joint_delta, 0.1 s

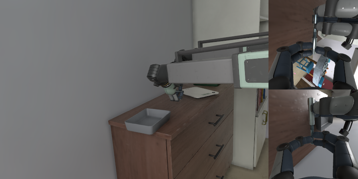R joints 31 87 239 47 -104 -106, 649 -321 93, 13 75 -64, 10 63 77, 1, tips 0 -11 129, 12 7 130, -12 8 130. L joints -26 85 222 58 -75 94, 583 -316 92, -17 -83 -53, -10 -52 85, 5, tips 0 13 129, 12 -9 131, -12 -9 131. Torso joints 495. Camera 313 636 348, 47 -85 -22, -88 -46 -9

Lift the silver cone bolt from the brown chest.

R500500500500500500499t500506497i500493495m500494496 L503501513500498499495t500491494i500506497m500505498
